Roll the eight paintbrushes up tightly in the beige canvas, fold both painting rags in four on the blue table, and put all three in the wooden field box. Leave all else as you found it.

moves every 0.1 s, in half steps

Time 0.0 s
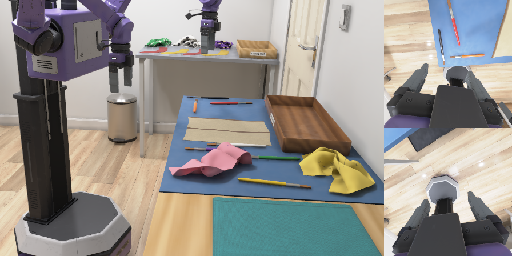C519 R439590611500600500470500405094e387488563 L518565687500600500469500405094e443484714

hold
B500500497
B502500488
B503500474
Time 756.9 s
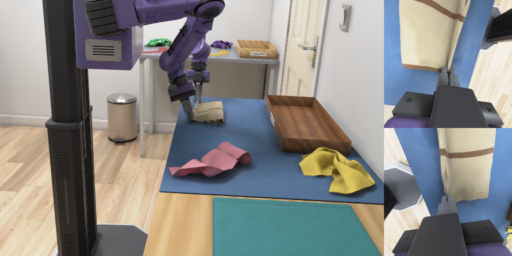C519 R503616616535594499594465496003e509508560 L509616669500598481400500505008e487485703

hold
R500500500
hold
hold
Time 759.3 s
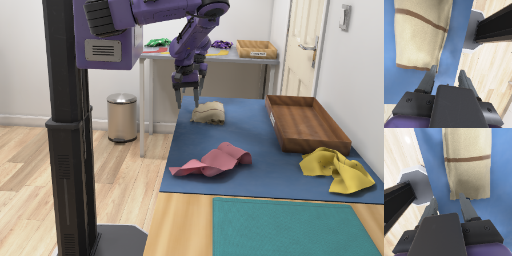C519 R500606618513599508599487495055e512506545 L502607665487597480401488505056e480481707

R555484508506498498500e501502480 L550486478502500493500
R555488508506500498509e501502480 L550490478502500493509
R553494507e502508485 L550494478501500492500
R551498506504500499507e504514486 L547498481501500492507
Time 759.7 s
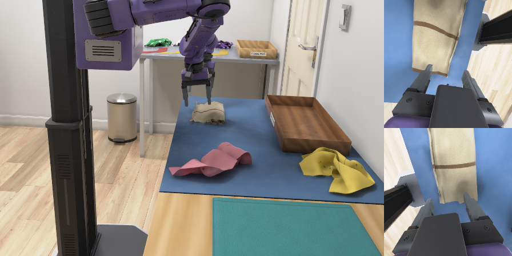C519 R510604619514598511599486495075e512506542 L512604661491598481400492505075e483480704

R549502505 L548502482501500489500
R548504506504500499507 L547506483502500487507
R548508506504500499500 L547510483502500487500
R545510506504500499504 L545512485502500487504
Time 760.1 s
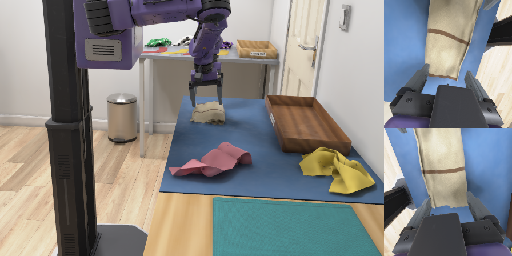C519 R518604621514598513599486495089e513509540 L520605659498598482400499505089e487480699

R541512504 L541514486504500489500
R534512502 L532514491502500490500
R525508502502500499500e502518496 L523510493502500493500
R514506501e502516496 L514506495
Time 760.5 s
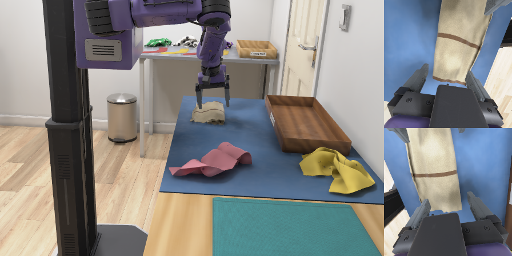C519 R524606621515598514599486495093e513511540 L525607657503599483400504505093e492481695

Re500508494 L509504498500500497500
hold
hold
L500498500
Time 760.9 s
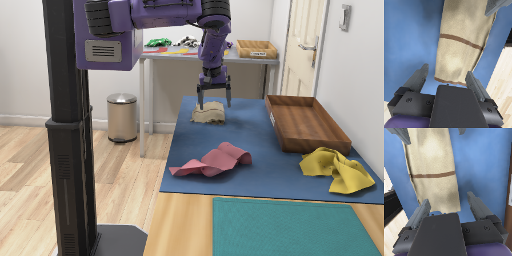C519 R525606621515598515599486495093e513513539 L527608656504599484400505505093e492482694

hold
R500500500
R500502500
L500502500
R500506500 L500506500
R500510500 L499510498
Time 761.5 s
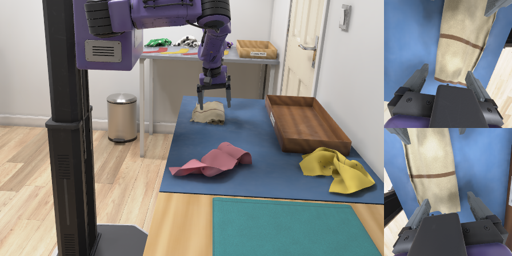C519 R525607621515598515599486495093e513513540 L527608656504599484400505505093e492482694

R500514500 L497514500
R502518499 L497518500
R503520500 L498522501
R503522500 L500522500
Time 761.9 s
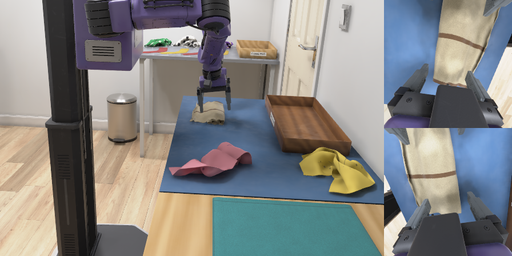C519 R525610621515598515599486495093e514514540 L526611656504599484400505505093e494483693

R503524500 L502522499
R504526499 L502524499500500497500
R507522499 L504522499
R510516499 L508516501
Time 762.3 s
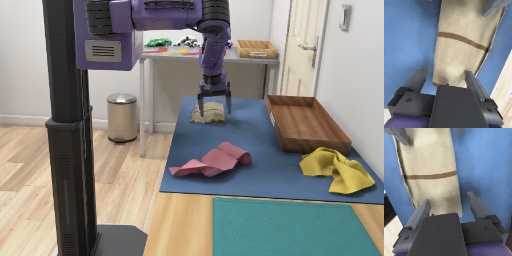C519 R526613621515598515599486495093e514517541 L527614656505599484400506505093e497485690

R513510499502500499500 L514508501499500496500
R517502498500500497500e502512499 L518502500500500494500
R520496499 L520496499500500494500
R521490497499500496500 L521490497500500494500
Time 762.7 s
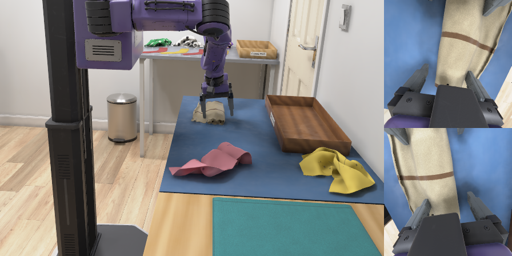C519 R529615621516598515599485495093e514518541 L529616656508598484400509505093e498486689

R520490499 L521486497499500493500
R518486500500500494500 L520484499499500493500
R518484500 L518484500499500493500
R517484498 L516484500500500494500
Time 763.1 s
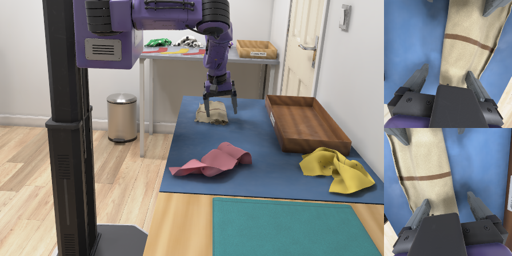C519 R532613621518597515598482495093e514517541 L533614656511598483401512505093e498484689

R519484497500500497500 L517484498500500494500
R520486499 L517484498500500494500
R520486499500500497500 L520486499
R518488500500500497500 L520488499499500496500
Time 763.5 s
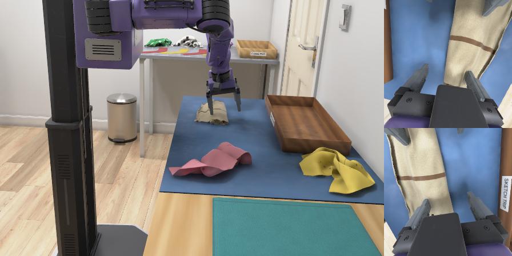C519 R535610621519597515598481495093e514516540 L535611656514598483401515505093e497483688

R517490498 L518490500
R516492500500500497500 L516490500
R513494499 L513492499500500497500
R508494501 L510494499
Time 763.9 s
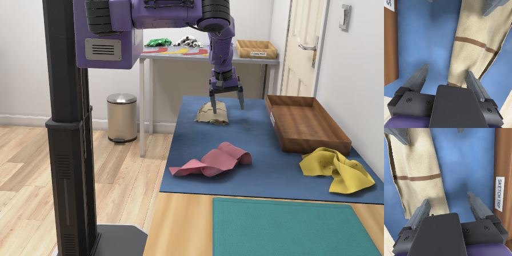C519 R538609621521597515598480495093e514515540 L539609656516597483402517505093e496483690

R506496500
hold
hold
hold
R499498498498500501500 L500498500501500502500
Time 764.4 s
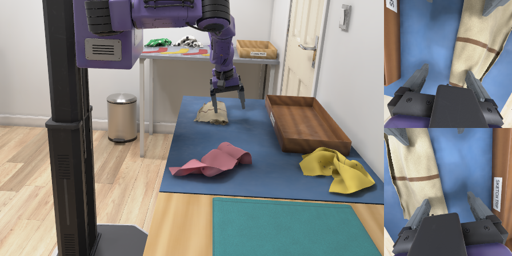C519 R539608621521597515598479495093e514515540 L539609656516597483402517505093e496483689

R497494497497500503500 L498494501501500504500
R495490494494500505500 L494490505502500506500
R491488492492500509500 L491486511505500509500
R485488489492500512500 L485488516506500510500
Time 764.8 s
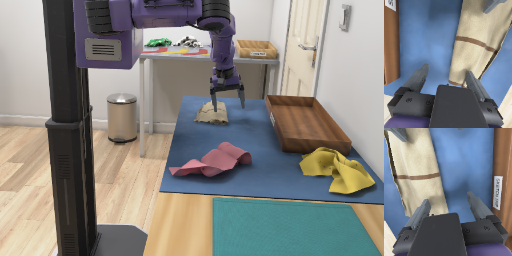C519 R538607620519597512598482496093e514514541 L539608657514598485401514505093e495482691

R483490486492500515500e500502497 L483490520508500512497
R481496482492502515500e500506494 L480498523506498513500
R480502480491502514497 L480502526506498513497
R477508480491502514500 L478510527508500512500
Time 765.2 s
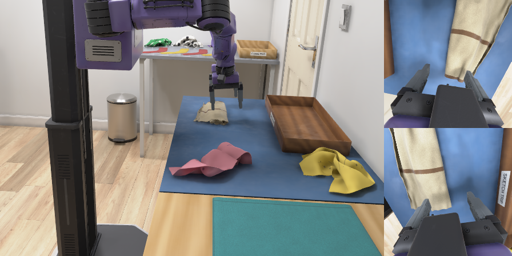C519 R535606617511599508599490496090e514514540 L536607660507599488400507505087e493483693

R476512478489500515500 L478516527508500512500
R477518480489500515500 L480524526506500510500
R479524479491500514497 L482526521505500509500
R481530482495502510496 L485530519
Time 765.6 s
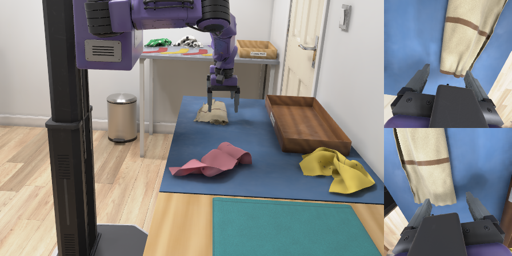C519 R531609614502600501600498496087e514515540 L532610665500600492400501505087e494485694

R483536483497502505500 L488532516
R487538488498500501503 L491532511
R489538491e502524499 L494532505
R495530497500500500500 L497526503
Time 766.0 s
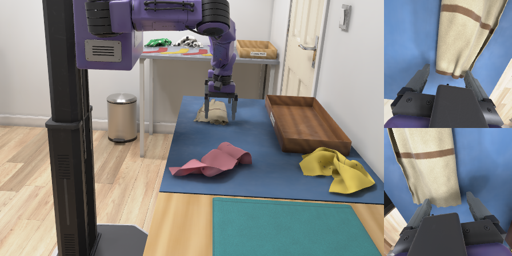C519 R529615612500600500600500496089e514518540 L530615667499600493400500505087e496488694

R497522497 L498518501
R499512498
L498504501
hold
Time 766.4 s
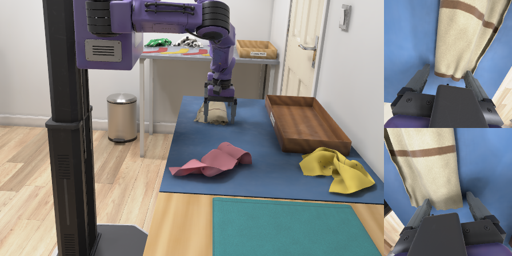C519 R529618611500600500600500495089e514520540 L530618667499600493400500505087e497489693

R500500500500500500497 L500500500500500500497
L500500500500500500496
hold
R500500500500500500497 L500500500500500500497
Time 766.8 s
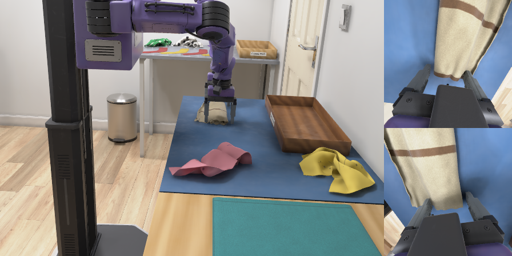C519 R529618611500600500600500495086e514520540 L530618667499600493400500505083e497489693

hold
R500500500500500500497 L500500500500500500497
hold
R500500500500500500497
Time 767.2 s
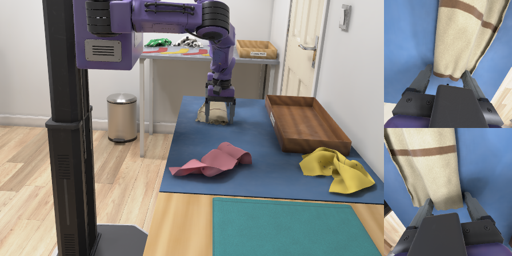C519 R529618611500600500600500495080e514520540 L530618667499600493400500505077e497489693

L500500500500500500497
R500500500500500500497
L500500500500500500497
R500500500500500500497
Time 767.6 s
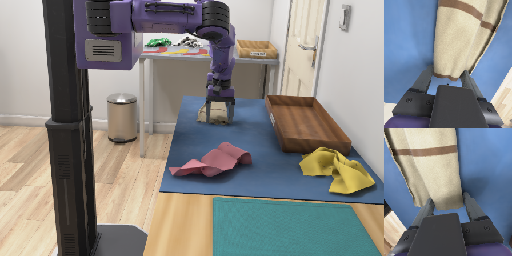C519 R529618611500600500600500495074e514521540 L530618667499600493400500505071e497489693

L500500500500500500497
R500500500500500500497
L500500500500500500497
hold
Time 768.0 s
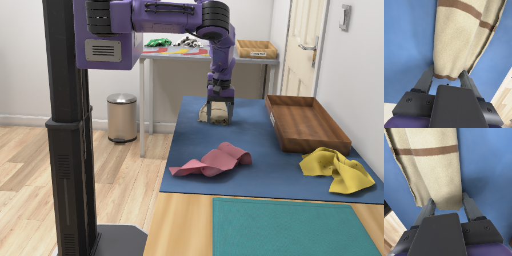C519 R529618612500600500600500495068e514521540 L530618667499600493400500505065e497489693

R500500500500500500497 L500498500500500500497
hold
R499500498500500500497 L499500498500500500497
L499500498
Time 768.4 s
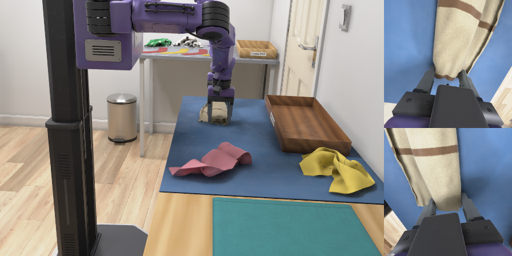C519 R529618612500600500600500496062e514521540 L530618667499600493400500505059e497489694

R500500500500500500497
hold
R500500500
hold
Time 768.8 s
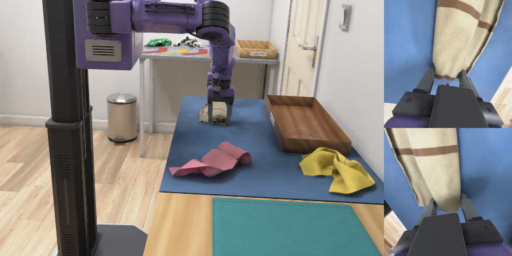C519 R529618612500600500600500496059e514521540 L530618667499600493400499505059e497489693

hold
hold
R500498500500500500497 L502500499500500500497
R500498500500500500509 L503498500500500500496
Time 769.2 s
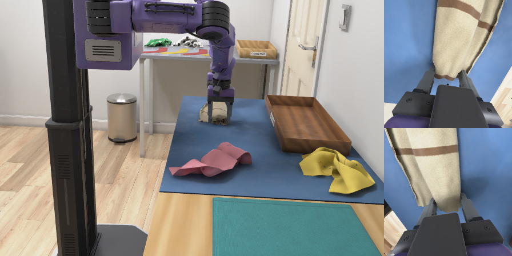C519 R528618611500600500600500496057e514520540 L530618667499600493400500505056e497489693

R500496500500500500497
L503498500500500500497
R500496500 L503498500
R500496500500500500497 L503496500500500500497
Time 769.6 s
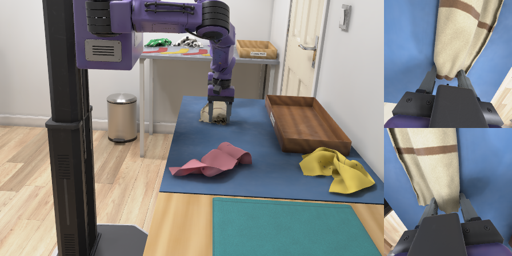C519 R528617611500600500600500496054e514520540 L531618667499600493400500505052e497489694

R500496500 L503496500
R500496500500500500497 L503496500500498500497
R500496500 L503496500
R500494500500500500497 L503496500500500500497
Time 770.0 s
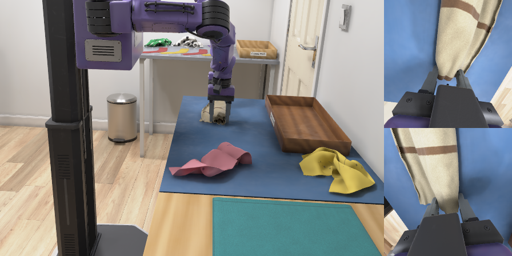C519 R529617612500600500600500495048e514520540 L531617667499600493400499505046e497489694

L504496499
R500494500500500500497 L503496497500500500497
L502496499
R499494498500500500497 L500496500500500500497
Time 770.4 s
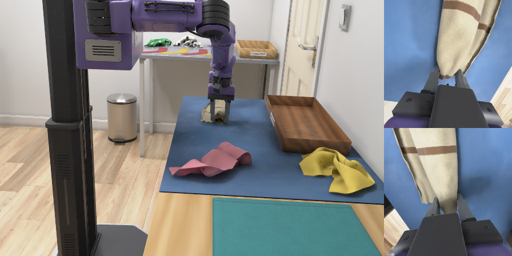C519 R529616612500600500600500495043e514519540 L532616667499600493400499505040e497489694

L500496500
R500494500500500500497 L500496500500500500497
R500496500 L500494500
R500494500500500500497 L500494500500500500497
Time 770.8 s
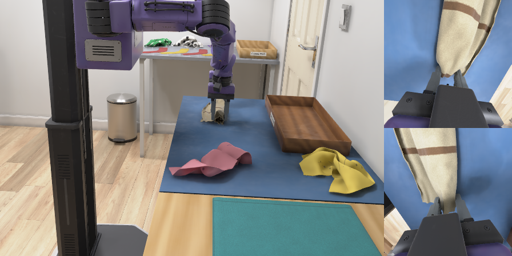C519 R529615611500600500600500495037e514518540 L532616667499600493400499505034e496489694

hold
R500494500500500500497 L500496500500500500497
R500494500 L500496500
R500494500500500500497 L500494500500500500497
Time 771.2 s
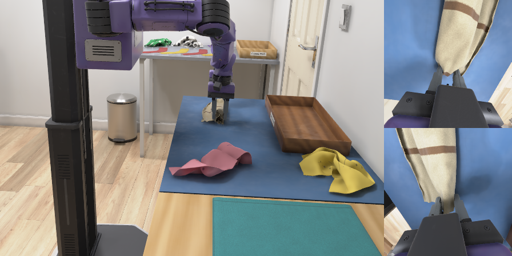C519 R528614611500600500600500496031e514518540 L532615667499600493400499505028e496488694

R500494500 L498494501
R500494500500500500497 L498494501500500500497
hold
L500498500500500500497
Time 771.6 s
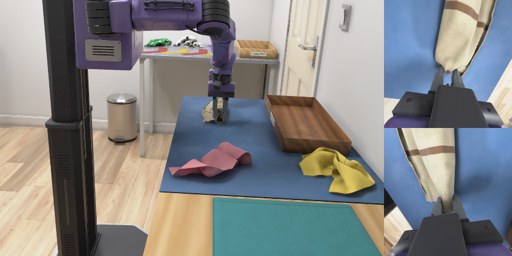C519 R528613611500600500600500495025e514517540 L532614667499600493400499505022e495487695

R500500500500500500497
L502500499500500500497
R500500500502500499497
L500500500500500500497
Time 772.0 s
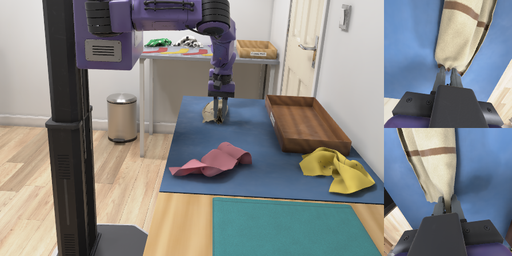C519 R529613612500600500600500496019e514517540 L532614667499600493400499505016e495487695

R500500500500500500497
L499500498500500500497
R499500498500500500497
L500500500500500500497
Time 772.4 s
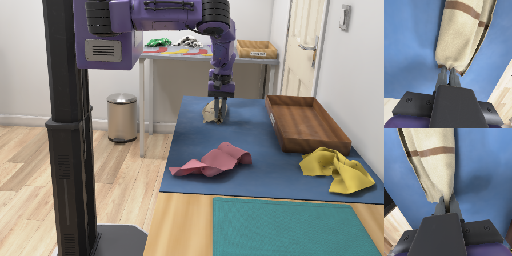C519 R528613612500600500600500496014e514517540 L532614667499600493400499505010e496487695

R502500499500500500497
R500500500 L500500500502500499497
hold
hold
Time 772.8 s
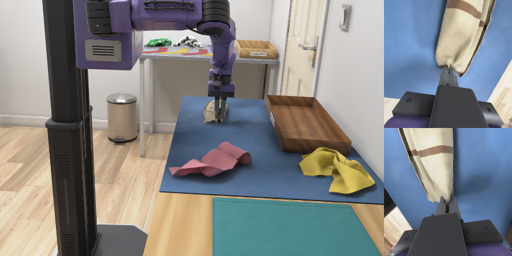C519 R529613611500600500600500496011e514517540 L532614667499600493400500505003e496487694

hold
hold
L500498500500500500509
hold
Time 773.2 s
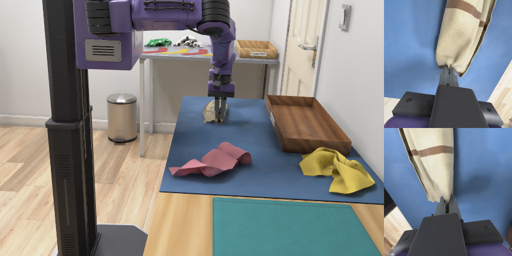C519 R529613611500600500600500496011e514517540 L532614667500600493400500505003e496487694

L500500500500500500509
hold
hold
hold
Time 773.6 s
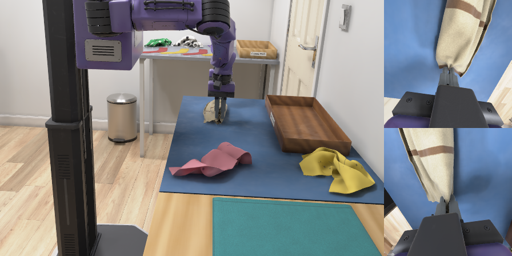C519 R529613611500600500600500496011e514517540 L532614667499600493400500505004e496487694

hold
hold
L500500500500500500517
hold
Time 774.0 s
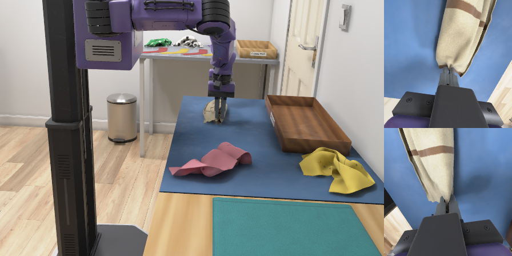C519 R529613611500600500600500496011e514517540 L532614667500600493400500505013e496487694

hold
R500500500500500500497
hold
hold
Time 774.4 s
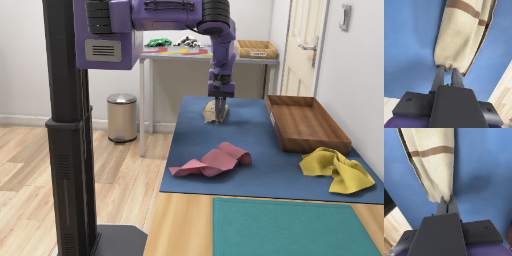C519 R529613611500600500600500496008e514517540 L532614667499600493400500505021e496487694

hold
hold
R500500500500500500496
R500498500500500500497
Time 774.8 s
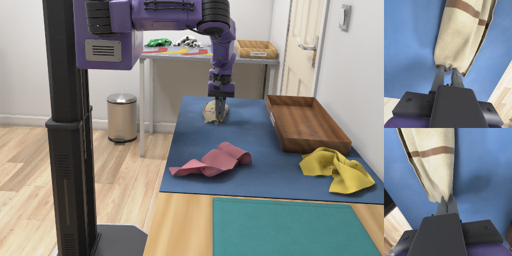C519 R529613611500600500600500496006e514517540 L532614667499600493400500505021e496487694

hold
hold
R499500498
hold
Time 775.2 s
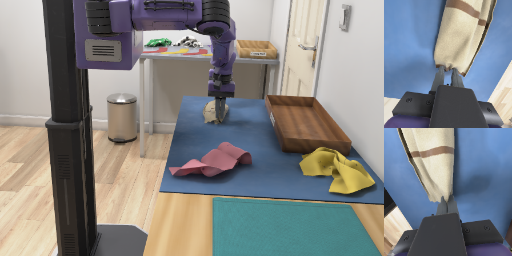C519 R529613611500600500600500496007e514517540 L532614667499600493400500505021e496487694

hold
hold
R500500500
hold
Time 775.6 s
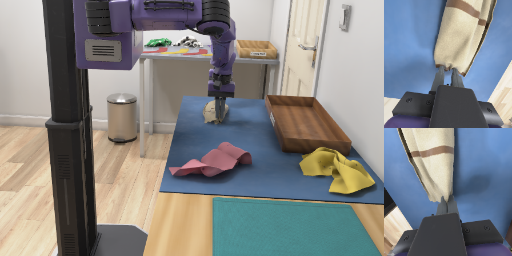C519 R529613611500600500600500495007e514517540 L532614667499600493400500505021e496487694

hold
hold
hold
hold
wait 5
